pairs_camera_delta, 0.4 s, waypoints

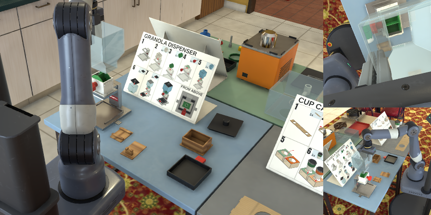R -268 -251 1421, -4 82 56, 60 -43 67, 3. Base. Camera 991, 4 -82 -57

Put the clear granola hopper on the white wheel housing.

position x=-13 y=+4 z=+6 rotation rx=+0.1 ry=+0.0 rz=+0.0 grip=-3 | base forward=+0 left=+0 turn_left=+0.0
